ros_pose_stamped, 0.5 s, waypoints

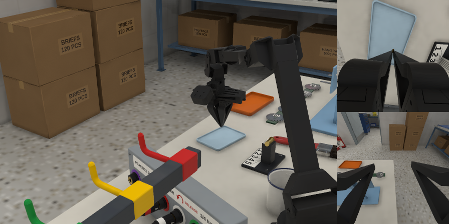R 267 -478 295, 95 7 -31, 10 -99 8, 66. L 471 199 61, -8 -3 -100, -99 -13 8, 2. Camera -187 1095 610, 63 -65 -42, -73 -69 -3
right_pose: {position: {x: 0.2669, y: -0.4777, z: 0.2950}, orientation: {x: 0.808, y: 0.062, z: 0.586, w: 0.003}}
right_gripper: {position: 0.0660}
left_pose: {position: {x: 0.4715, y: 0.1993, z: 0.0615}, orientation: {x: 0.753, y: -0.657, z: -0.018, w: 0.039}}
left_gripper: {position: 0.0016}

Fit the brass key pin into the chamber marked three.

right_pose: {position: {x: 0.2669, y: -0.4776, z: 0.2951}, orientation: {x: 0.808, y: 0.063, z: 0.586, w: 0.002}}
left_pose: {position: {x: 0.4389, y: 0.2083, z: 0.0768}, orientation: {x: 0.498, y: -0.856, z: -0.023, w: 0.134}}
left_gripper: {position: 0.0000}
